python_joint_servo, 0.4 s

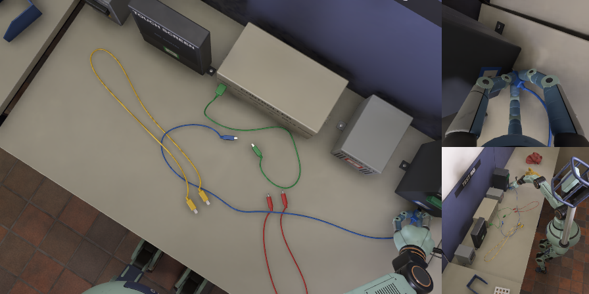R joints 45 70 52 66 33 91, 626 -491 18, 69 -6 -72, -72 6 -69, 9, tips 0 -7 145, 14 7 146, -14 7 146. Torso joints 290. Base. Camera 391 -10 1184, 10 6 -99, 54 -84 0
arm.servo_j([0.777, 1.226, 0.901, 1.153, 0.577, 1.581])
arm.gripper.move(0.009)
arm.move_thumb(0.000, -0.007, 0.145)
arm.move_index(0.014, 0.007, 0.146)
arm.move_middle(-0.014, 0.007, 0.146)
torso.move(0.290)
base.move(0.000, 0.000, 0.000)

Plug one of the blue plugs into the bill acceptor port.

arm.servo_j([0.790, 1.177, 0.986, 1.202, 0.574, 1.513])
arm.gripper.move(0.000)
arm.move_thumb(0.000, 0.000, 0.141)
arm.move_index(0.001, 0.001, 0.140)
arm.move_middle(-0.001, 0.001, 0.140)
